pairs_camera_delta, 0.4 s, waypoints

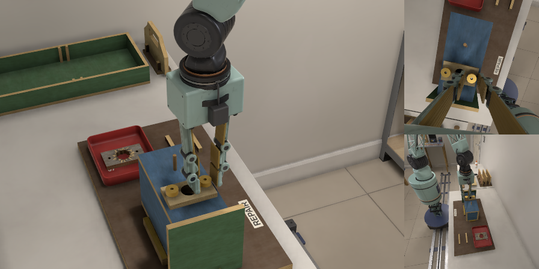R 6 83 1331, 0 79 62, 89 -29 36, 35. Camera 1094, 0 -78 -62

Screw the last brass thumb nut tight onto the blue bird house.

position x=+0 y=+0 z=+0 rotation rx=+0.0 ry=+17.2 rz=+13.5 grip=-25
